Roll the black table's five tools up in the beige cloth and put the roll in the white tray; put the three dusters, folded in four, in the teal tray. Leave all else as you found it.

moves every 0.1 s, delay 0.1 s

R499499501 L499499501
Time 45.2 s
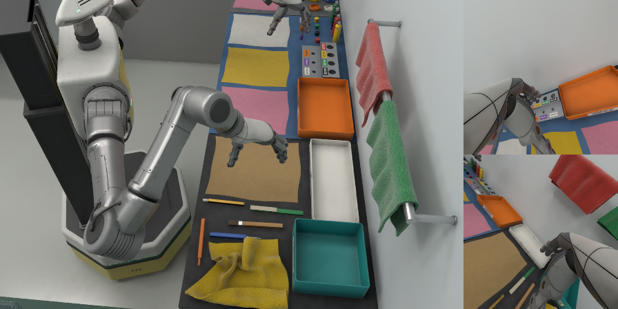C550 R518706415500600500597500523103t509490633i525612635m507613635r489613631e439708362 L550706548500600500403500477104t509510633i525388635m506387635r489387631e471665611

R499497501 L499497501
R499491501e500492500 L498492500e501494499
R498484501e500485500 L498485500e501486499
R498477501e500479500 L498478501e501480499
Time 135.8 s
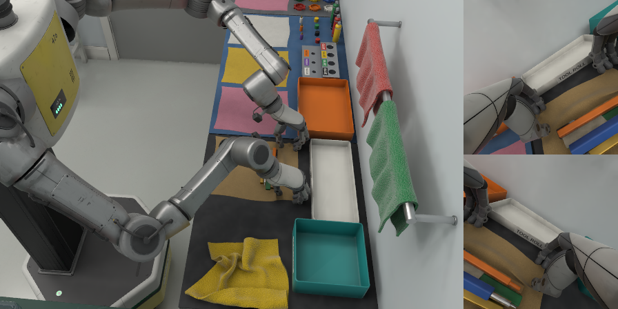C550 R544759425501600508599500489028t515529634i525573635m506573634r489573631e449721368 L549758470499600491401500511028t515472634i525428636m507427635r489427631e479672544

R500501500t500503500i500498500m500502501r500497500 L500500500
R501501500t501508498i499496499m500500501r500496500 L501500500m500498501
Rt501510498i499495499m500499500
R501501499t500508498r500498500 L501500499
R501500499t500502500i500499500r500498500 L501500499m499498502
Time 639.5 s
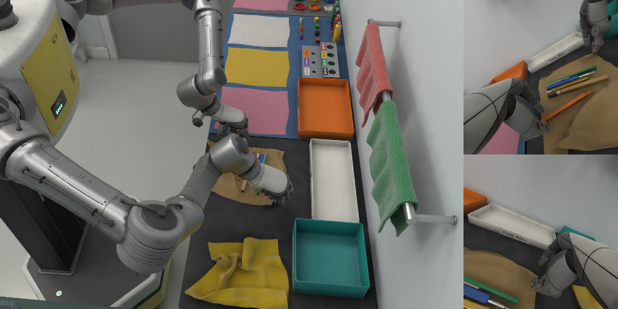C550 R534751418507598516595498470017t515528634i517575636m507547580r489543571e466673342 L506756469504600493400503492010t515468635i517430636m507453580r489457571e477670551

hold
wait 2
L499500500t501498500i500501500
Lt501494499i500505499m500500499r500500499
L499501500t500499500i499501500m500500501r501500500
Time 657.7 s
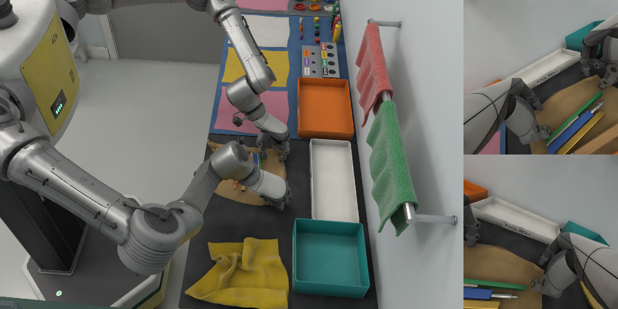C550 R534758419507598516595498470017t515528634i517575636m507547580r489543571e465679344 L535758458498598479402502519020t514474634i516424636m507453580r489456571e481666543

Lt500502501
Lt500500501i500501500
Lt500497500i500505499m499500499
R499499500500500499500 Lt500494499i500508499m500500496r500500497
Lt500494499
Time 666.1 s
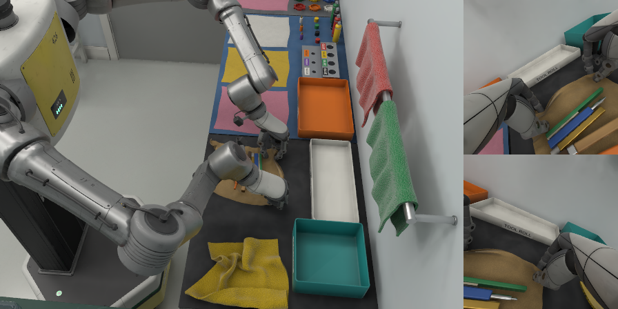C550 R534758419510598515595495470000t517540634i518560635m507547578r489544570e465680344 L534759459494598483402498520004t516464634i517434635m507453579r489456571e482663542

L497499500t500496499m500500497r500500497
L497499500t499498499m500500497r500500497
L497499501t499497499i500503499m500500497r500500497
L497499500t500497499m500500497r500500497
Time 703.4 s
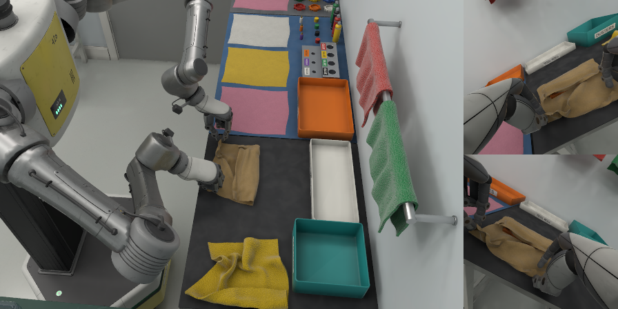C550 R488758432512598513599490487009t516533633i517569635m506547579r489543570e462688344 L495753474506599485400507505000t518455633i518442635m507451568r489453560e472665560

R501500500500500499500t500500501i500499501 Lt501485494
Rt500503500i500497500 Lt501485494
R501501500500500499500t501510498i501490498m500500497r500500498 Lt501485494
R501501499500500498500t502516496i502485496r500500497 Lt501485494
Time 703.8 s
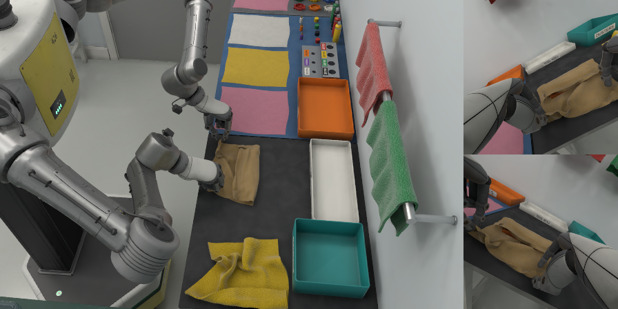C550 R489758432513598513599489487005t516535634i517567635m507547580r489543571e462688344 L494753474506599486400507505000t518455633i518442635m507451568r489453560e472665560

R501500499t501515495i502486495m500500496r500500497 Lt501485494
Rt501514495i502488495m500500497r500500497 Lt501485494
R500499500500500499500t500508498i501493498m500500497r500500497 Lt501485494
Rt500509497i501492497m500500497r500500497 Lt501485494
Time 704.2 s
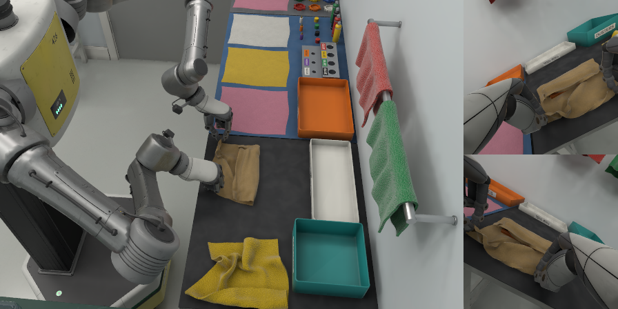C550 R489758432514598513598487487000t518544632i518558633m507547575r489544567e462688344 L495753474506599485400507505000t518455633i518442635m507451568r489453560e472665560

Rt500508497m500500497r500501497 Lt501485494
Rt500507498i501494498m500500497r500501497 Lt501485494
Rt500504499i501497499m500500497r500501497 Lt501485494
Rt500510497i501491497m500500497r500501497 Lt501485494
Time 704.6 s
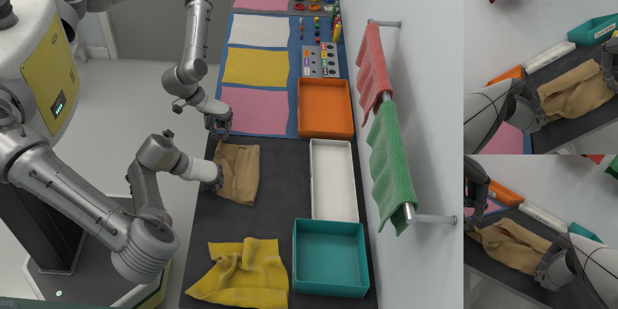C550 R489758432515598513598487487000t518544632i518558633m507547572r489545563e462688344 L495753474506599485400507505000t518455633i518442635m507451568r489453560e472665560

Rt501513495i502488495m500500497 Lt501485494
Rt501513495m500501497r500501498 Lt501485494
Rt501514495i502487495r500501499 Lt501485494
Rt501513495i502488495 Lt501485494
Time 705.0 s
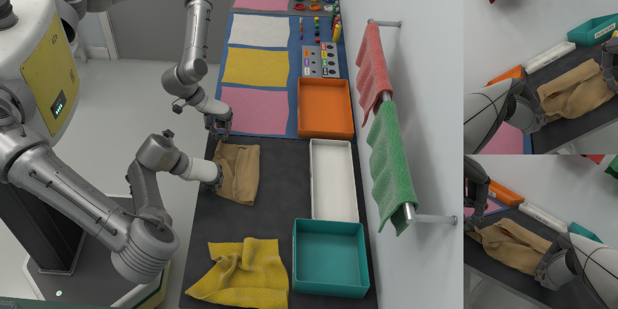C550 R489758432515598513598487487000t518545632i518557633m507548568r489546560e462688344 L495753474506599486400507505000t518455633i518442635m507451568r489453560e472665560

Rt501513495 Lt501485494
Rt501514495i502487495 Lt501485494
Rt501514495 Lt501485494
Rt501514495 Lt501485494
R500498499t501515494i502486494 Lt501485494
R501496499t501515494 Lt501485494
R502495499t501514494 Lt501485494
R502494499500500501500t501513495i502488495 Lt501485494
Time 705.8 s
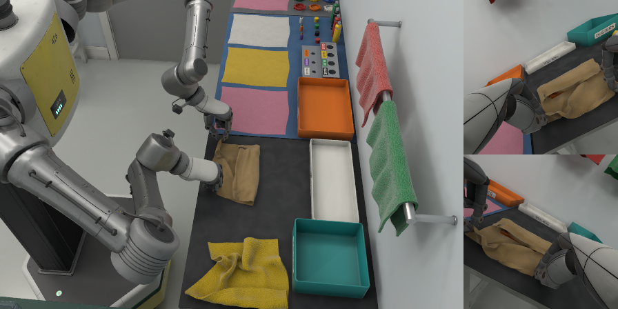C550 R490758431515598513598487487000t518547632i518556633m507548568r489546560e462688343 L495753474506599485400507505000t518455633i518442635m507451568r489453560e472665560

R501494499t501514495 Lt501485494
R501494499t499496502i499504502m500499513r500497511e503492499 Lt501485494
R502494498t500500502i500501502 Lt501485494
R503495498i500499501 Lt501485494
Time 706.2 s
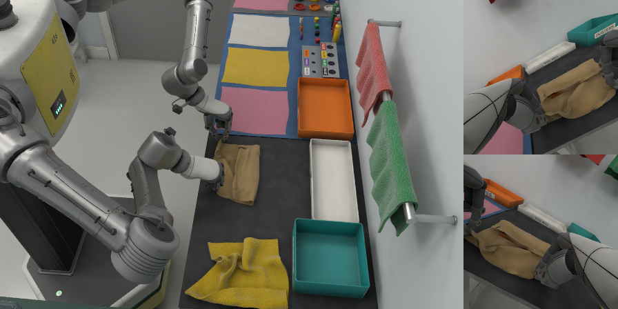C550 R491755431514598513598488488000t518545634i518558635m507547574r489544566e462685343 L495753474506599486400507505000t518455633i518442635m507451568r489453560e472665560

R502496498500500501500t501504500i501496500 Lt501485494
R502496498t501506500i501494499 Lt501485494
Lt501485494
R500498499i501493498 Lt501485494
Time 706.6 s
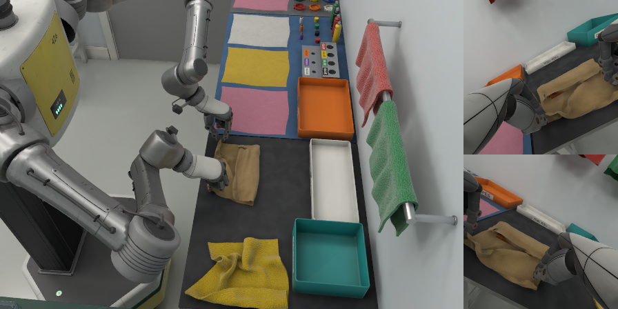C550 R492754430513598513599489487000t517545636i518558636m507547581r489543571e463683342 L495753474506599486400507505000t518455633i518442635m507451568r489453560e472665560

Rt501510497i501491497m500500499 Lt501485494
R499499500t500501498i500497499r500500499 Lt501485494
Lt501485494
Rr500501500 Lt501485494
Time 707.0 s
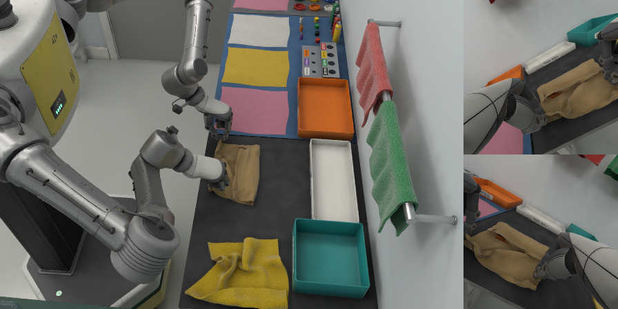C550 R492754430513598513599489488000t517545636i518558636m507547580r489543571e463683342 L495753474506599486400507505000t518455633i518442635m507451568r489453560e472665560

Rt501505498i501495498 Lt501485494
Rt501507498i501494498m500500498r500500498 Lt501485494
Rt501504499i501496499r500500498 Lt501485494
R499499500t500497499i500503500m500499500r500500499 L500498500t501485494
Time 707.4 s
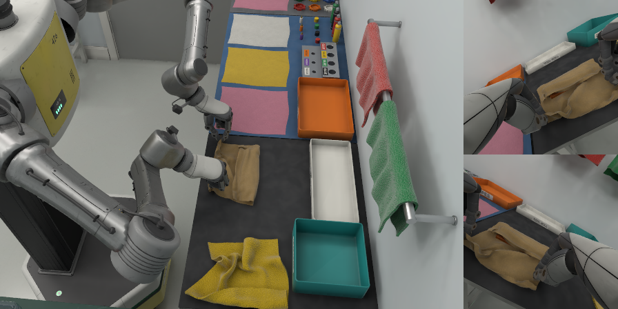C550 R492754430513598513599489487000t517544635i518557636m507547578r489544569e463683342 L495753474506599486400507505000t518455633i518442635m507451568r489453560e472665560

R499498500t498489499i498512500m500500502r500500502 L501497500499500500500t501485494
R498497500501501500500t498488500i498512500 L503495500t501485494
R498496500501501501500 L504494501499500500500t501485494
R498496500501501501500t499496500 L504494501498500500500t501485494
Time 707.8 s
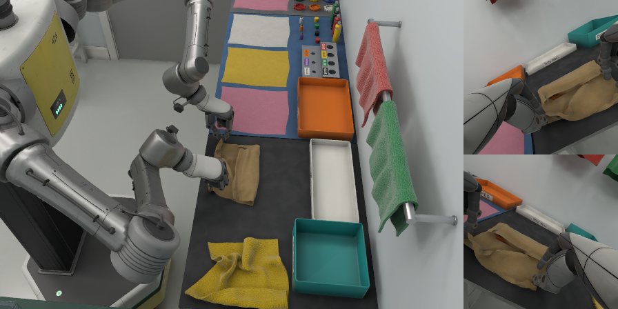C550 R492753430512598513599489487008t516533634i516568636m507548580r489544571e462683342 L496752474506599484400507505000t518455633i518442635m507451568r489453560e472663561

R498495500501501501500 L505494501t501485494
R498495501501501500500 L505493501498501500500t501485494
R498495501502501500500 L505493500498501500500t501485494
R498496501t500501500 L505493501498500500500t501485494
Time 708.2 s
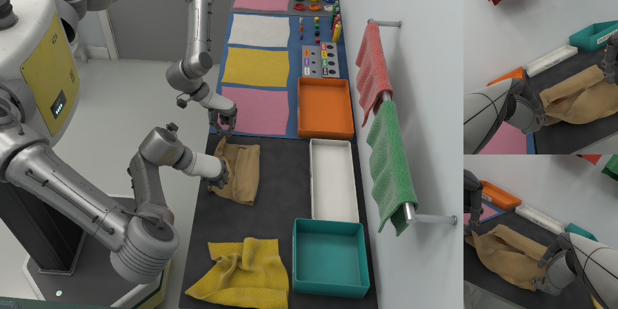C550 R491751431512598515598490485009t516532634i516569636m507548580r489544571e462683341 L498749474506598481400507506000t518455633i518442635m507451568r489453560e471661562

R498496500502502500500t500497500i500504499 L506494501t501485494
R498496501502503500500t499495500i500506500 L507494501498500500500t501485494
R497497502502503500500 L508494501t501485494
R497498503502503500500 L508495501498500500500t501485494
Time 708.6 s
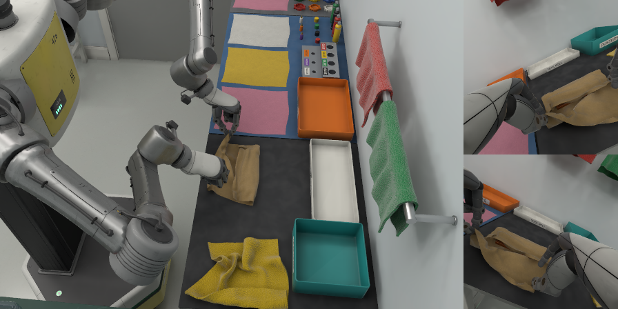C550 R491750431512598517598491481016t515528634i516573636m507548580r489544571e462684341 L502747475506598479400507505000t518455633i518442635m507451568r489453560e470659564

R497498503502503499500 L508495500498500500500t501485494
R497497502502503499500 L508495501498500500500t501485494
R497497503502503499500 L507495501t501485494
R497498503502503500500 L506495501499500500500t501485494
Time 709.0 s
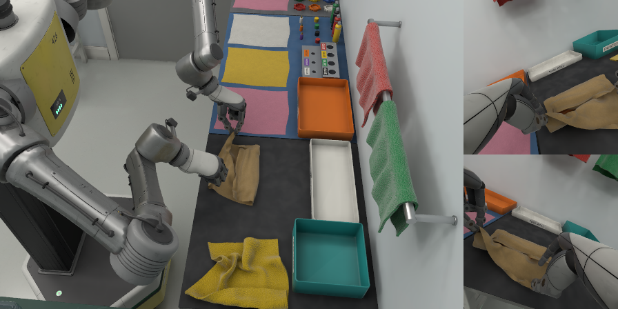C550 R490749433514597520597491477017t515527634i516574636m507548580r489544571e462686342 L505745475505597477400507505000t518455633i518442635m507451568r489453560e470657565

R498498502502502500500 L505496500499500500500t501485494
L503497500499500500500t501485494
R498499500500501500500 L501498500t501485494
Re502498501 Lt501485494
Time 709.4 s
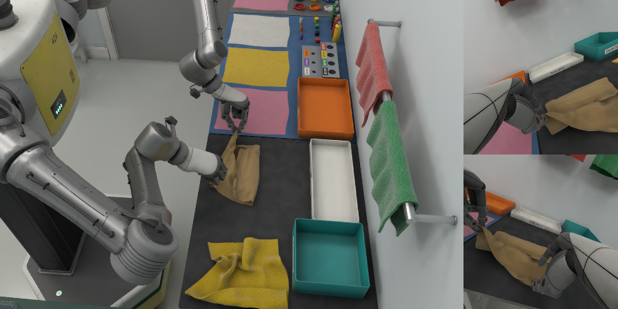C550 R490749433514597521596492474017t515527634i516574636m507548580r489544571e461687343 L507744475505597476400507505000t518455633i518442635m507451568r489453560e469656565

Lt501485494
Lt501485494
R500499499t500501500i500498500 Lt501485494
R499499500500500499500t500502500i500497499 Lt501485494
R499500501499500498500t501507499i500492498m500499498r500500499 Lt501485494
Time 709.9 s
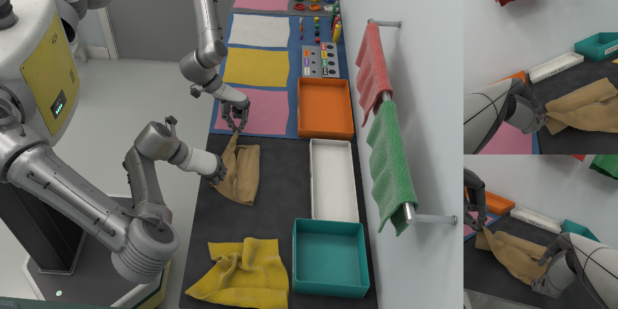C550 R490749434515597521596491474015t515528634i517573636m507548580r489544571e462687343 L507744475505597475400507505000t518455633i518442635m507451568r489453560e469656565

R497501504498501495500t500501500i500498500m500499500r500500501 Lt501485494
R496501507496502492500i500502500 Lt501485494
R494501511494502489500r500500501 Lt501485494
R494502512493502487500e507515531 Lt501485494
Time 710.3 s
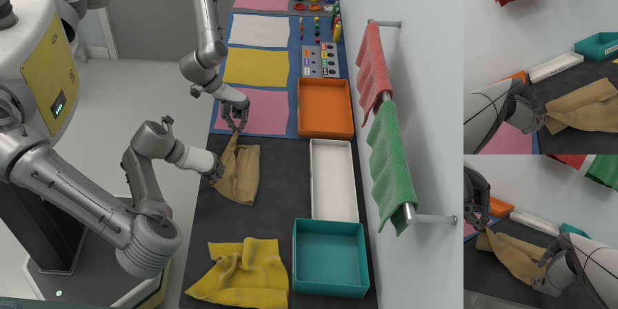C550 R489749435523596516595482473012t515530634i517571635m507547580r489544572e463690347 L507744475505597476400507505000t518455633i518442635m507451568r489453560e469656565

R494503513493502486500e506515533 Lt501485494
R494503514493502487500e505515533 Lt501485494
R496504515494502488500 Lt501485494
R498505516494502488500 L499499499t501485494
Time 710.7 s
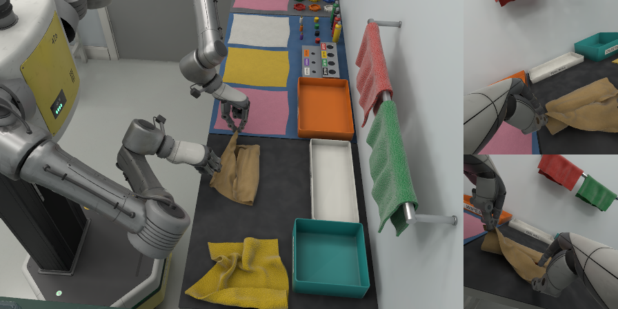C550 R488750441541591506588462473014t515529634i517572635m507547580r489544572e465696360 L507744475505597475400507505000t518455633i518442635m507451568r489453560e469656565

R499507518494502489500e482538522 Lt501485494
R500507517494502490500e468551515 Lt501485494
R500508514494502491500e472542514 Lt501485494
R500507513495501491500e480528516 Lt501485494
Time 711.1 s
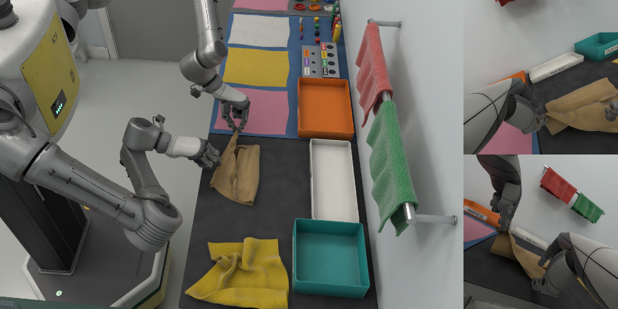C550 R489753449555583495580445475014t515529634i517572635m507547580r489544572e456714373 L507744475505597475400507505000t518455633i518442635m507451568r489453560e469656565

R501505511497501493500e487518513 Lt501485494
R500503506498500495500e493509508 Lt501485494
R499501502e497504503 Lt501485494
R499500500 Lt501485494
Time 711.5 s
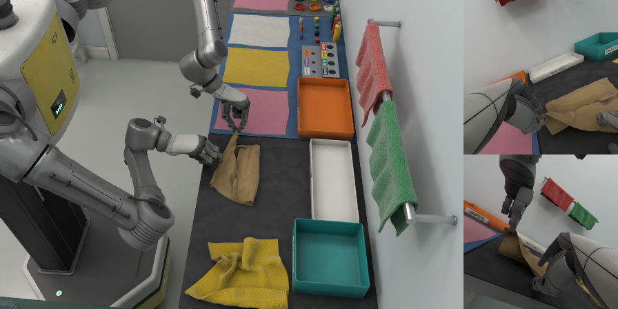C550 R489755452561578492575438477014t515529634i517572635m507547580r489544572e453720377 L507744475505597475400507505000t518455633i518442635m507451568r489453560e469656565

Lt501485494
Lt501485494
Lt501485494
R500499500 Lt501485494
Re496504500 Lt501485494
R502499502500501500500 Lt501485494
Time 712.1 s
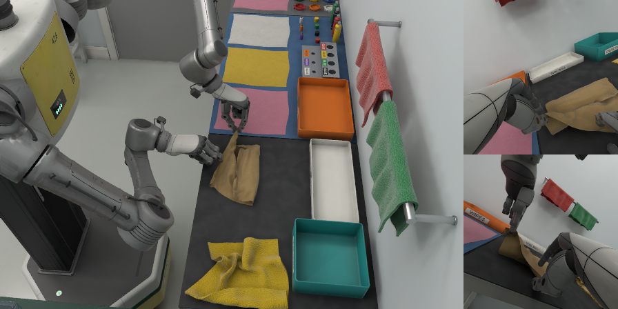C550 R489755452562578492575438477014t515529634i517572635m507547580r489544572e452720377 L507744475505597475400507505000t518455633i518442635m507451568r489453560e469656565

R503500504e493507504 Lt501485494
R505500505500501500500e492507505 Lt501485494
R505500505500502500500e493507506 Lt501485494
R506500506e494506507 Lt501485494
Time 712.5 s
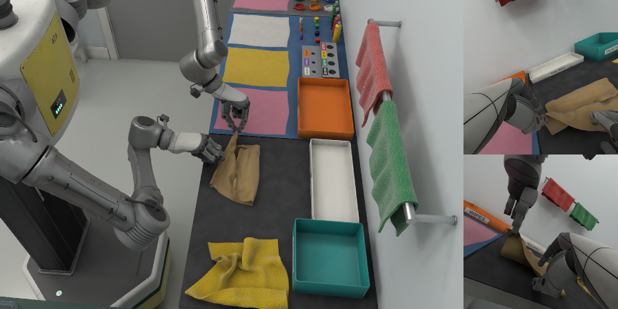C550 R491755454561579491575439476014t515529634i517572635m507547580r489544572e450723378 L507744475505597475400507505000t518455633i518442635m507451568r489453560e469656565

R506500505501501499500e495506506 Lt501485494
R506499503e495505503 Lt501485494
R507499501e495505501 Lt501485494
R507499498500500500500e495504499 Lt501485494
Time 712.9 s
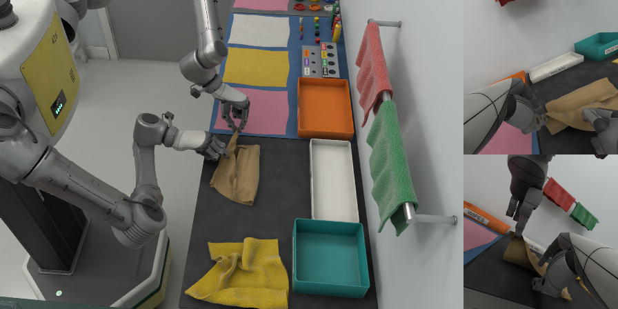C550 R495755456561578490575438474014t515529634i517572635m507547580r489544572e447726381 L507744475505597475400507505000t518455633i518442635m507451568r489453560e469656565

R507499497i500499500e496503498 Lt501485494
R508499497e496503498 Lt501485494
R508499497e496503497 Lt501485494
R507500496e496503497 Lt501485494
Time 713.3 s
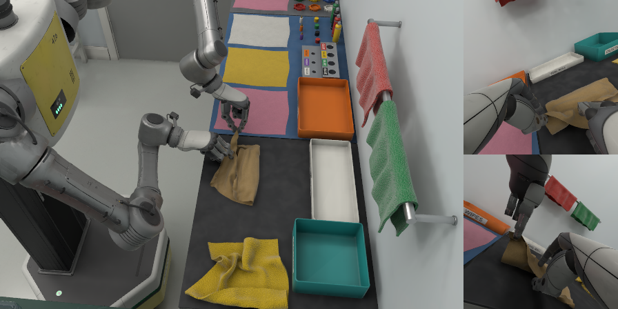C550 R498755455561579490575439474014t515529634i517572635m507547580r489544572e445727380 L507744475505597475400507505000t518455633i518442635m507451568r489453560e469656565

R506500495e495504497 Lt501485494
R504499494e496503496 Lt501485494
R501499493t500504500i500498500r500500499 Lt501485494
R499499492t501508499i501494499m500500497r500500497 Lt501485494
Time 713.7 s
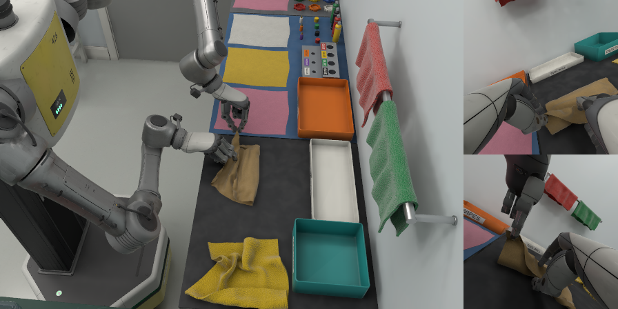C550 R501755453561579490575439474013t515530634i517571635m507547580r489544572e443728377 L507744475505597475400507505000t518455633i518442635m507451568r489453560e469656565

R498499491t501511498i501491498e494503493 Lt501485494
R497499491t500508498m500500496r500500497e491506493 Lt501485494
R497499491t500502500i500498500m500500497r500500497e491506493 Lt501485494
R497499491t499498501i499502501m500500497r500500497e491506493 Lt501485494
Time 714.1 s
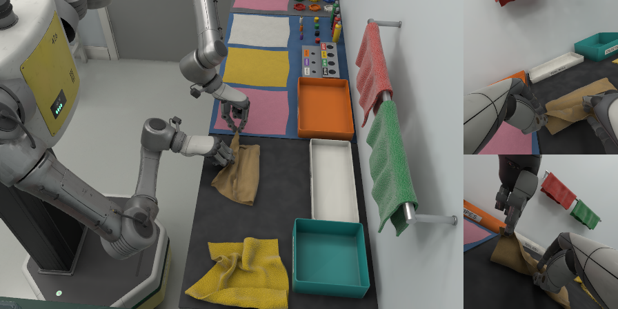C550 R500755450561579490575439474000t517539633i518563633m507547576r489544568e440730374 L507744475505597475400507505000t518455633i518442635m507451568r489453560e469656565

R497499491t499497501i499503501m500500497r500500497e490505493 Lt501485494
R497499491m500501498r500501498e490505493 Lt501485494
R498499491m500501500r500501500e491505494 Lt501485494
R498499493t500499500m500500502r500500502e493504496 Lt501485494
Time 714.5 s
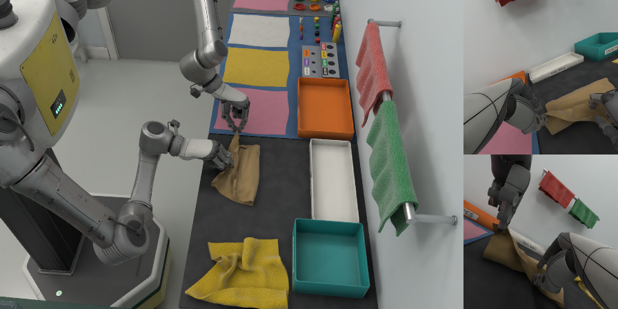C550 R499755446561579490575439474004t516536634i517566634m507547573r489544565e436732371 L507744475505597475400507505000t518455633i518442635m507451568r489453560e469656565

R498500496i500501501m499500503r500499503 Lt501485494
R499499498m499500503 Lt501485494
Rt500499501r500500502 Lt501485494
Rm500500502 Lt501485494
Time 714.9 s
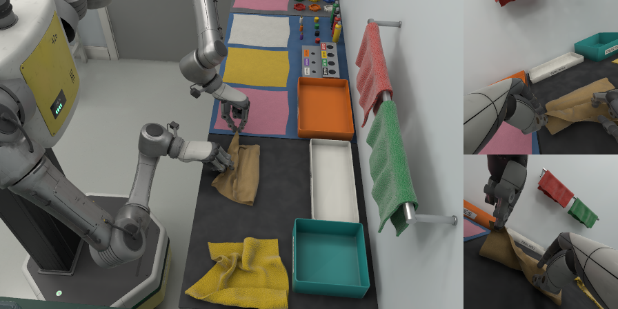C550 R499755445561578490575439474006t516535634i517567635m506547577r489544568e435733370 L507744475505597475400507505000t518455633i518442635m507451568r489453560e469656565

Rr500500502 Lt501485494
Rm500500502 Lt501485494
Rt500501500 Lt501485494
Lt501485494
R499499500501500501500t500499500m500500501r500500501 Lt501485494
R500499501502498503500t499498500i499501500m500500501 Lt501485494
R501498503503496506500m500500501r500500501 Lt501485494
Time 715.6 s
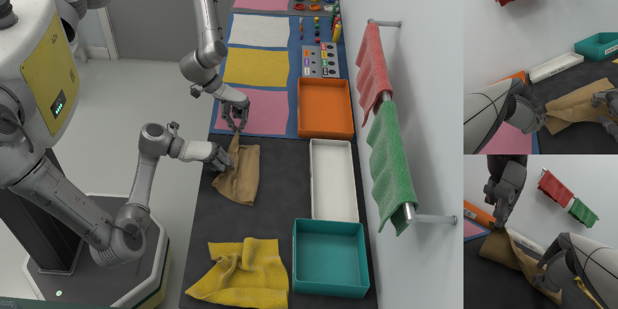C550 R499755446560579491575440474005t516535634i517567635m507547579r489544570e435733370 L507744475505597475400507505000t518455633i518442635m507451568r489453560e469656565

R501498504505495508500t500498500m500500501r500500501 Lt501485494
R501498505506495509500 Lt501485494
R501499505506495510500 Lt501485494
R501499505506494510500e505495493 Lt501485494
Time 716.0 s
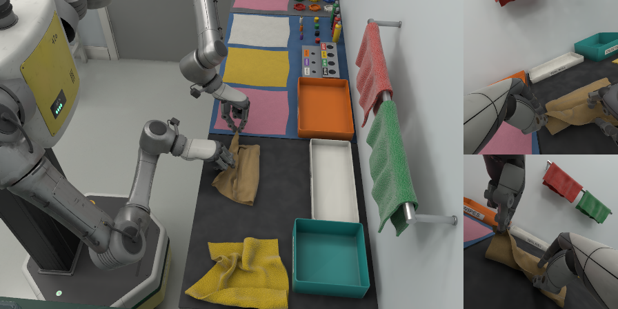C550 R500755448551586501584451476008t516533634i516568635m507547580r489544571e435732368 L507744475505597475400507505000t518455633i518442635m507451568r489453560e469656565

R502500504506494511500 Lt501485494
R503501504507493513500 Lt501485494
R502501504507493514500 Lt501485494
R501501503507494513500 Lt501485494
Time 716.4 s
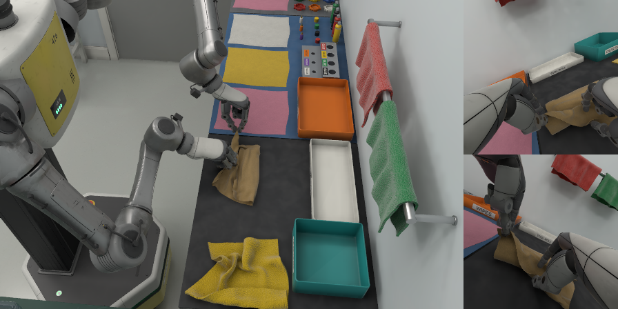C550 R500756451534593513593469480008t516533634i516568635m507547580r489544571e437730364 L507744475505597475400507505000t518455633i518442635m507451568r489453560e469656565

R501501502505496510500 Lt501485494
R500500501503497506500 Lt501485494
R500499501502498502500e504496496 Lt501485494
Lt501485494
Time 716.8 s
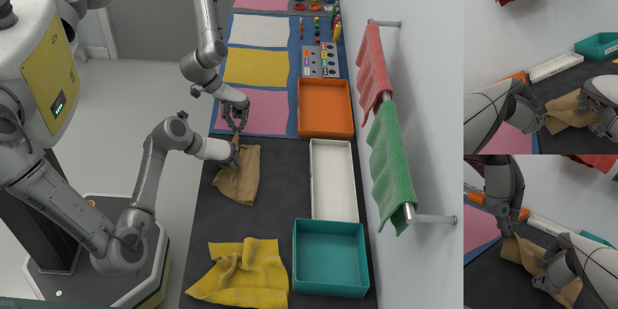C550 R500757452521596521597482485008t516533634i516568635m507547580r489544571e438729363 L507744475505597475400507505000t518455633i518442635m507451568r489453560e469656565

Lt501485494
Lt501485494
Rt500501500 Lt501485494
R500500499t500503500i500498500 Lt501485494
R501500499t501508498i501493498m500500499r500500499 Lt501485494
R502500500t501514496i502487496m500500497r500500497 Lt501485494
